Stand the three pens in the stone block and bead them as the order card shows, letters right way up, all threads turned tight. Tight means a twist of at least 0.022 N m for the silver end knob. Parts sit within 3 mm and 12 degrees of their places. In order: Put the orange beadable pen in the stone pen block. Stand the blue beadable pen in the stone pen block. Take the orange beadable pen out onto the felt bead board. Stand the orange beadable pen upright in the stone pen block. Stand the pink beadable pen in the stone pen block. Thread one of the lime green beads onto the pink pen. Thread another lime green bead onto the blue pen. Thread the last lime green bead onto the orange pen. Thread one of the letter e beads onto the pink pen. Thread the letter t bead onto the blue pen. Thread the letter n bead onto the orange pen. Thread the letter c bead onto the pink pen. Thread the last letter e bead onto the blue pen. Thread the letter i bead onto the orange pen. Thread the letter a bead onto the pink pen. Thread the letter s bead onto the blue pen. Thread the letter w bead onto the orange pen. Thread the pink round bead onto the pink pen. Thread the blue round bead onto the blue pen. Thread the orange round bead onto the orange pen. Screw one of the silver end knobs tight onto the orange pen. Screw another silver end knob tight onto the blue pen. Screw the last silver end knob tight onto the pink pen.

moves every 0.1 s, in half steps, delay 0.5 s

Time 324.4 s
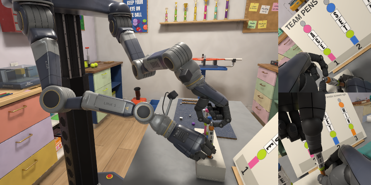C516 R552585371571566525544486411000t515535624i516556625m507545564r490543556l478542551e427548395 L552564373500600500403500524000t510464606i525445608m506455579r490459570l478460562e501530453

Lt510503500i491497500
Lt507501500i494499500
Rt501507498 Lt503499499i497502499
Lt501497499i500505499
Lt500496499i500506499
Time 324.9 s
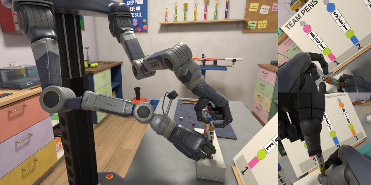C516 R552585371571566525544486411000t515535624i516556625m507545564r490543556l478542551e427548395 L552564373500600500403500524004t510467606i526440608m506455579r490459570l478460562e501530453

Lt499497500
hold
Lt498498500i502503499
Lt497498499
Lt496497499i503504499
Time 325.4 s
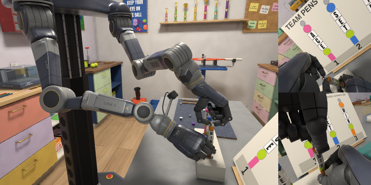C516 R552585371571566525544486411000t516535624i516556625m507545564r490543556l478542551e427548395 L552564373500600500403500524004t519467606i518441608m506455579r490459570l478460562e501530453

Lt496497499i503504499
Lt496496500i503504499
Li503504499
hold
Lt498500500i502500500
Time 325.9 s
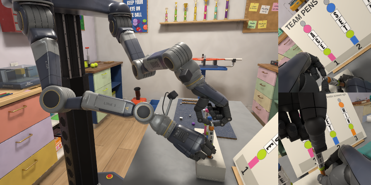C516 R552585371571566525544486411000t516535624i516556625m507545564r490543556l478542551e427548395 L552564373500600500403500524002t516466606i520442608m506455579r490459570l478460562e501530453

L499500502t496502500i503497500
Lt497503500
Lt501503500i499496500
Lt507503500i494496500
Lt510503500i491496500
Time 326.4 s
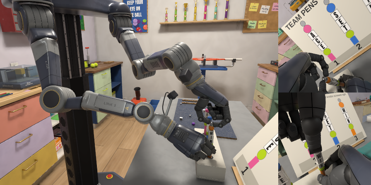C516 R552585371571566525544486411000t516535624i516556625m507545564r490543556l478542551e427548395 L552564373500600500403500524000t510463607i526445608m506455579r490459570l478460562e501530453

Lt509502499i493498499
Lt505500499i496501499
Lt502498500i499504500
Lt500496500i500506500
Lt499496500
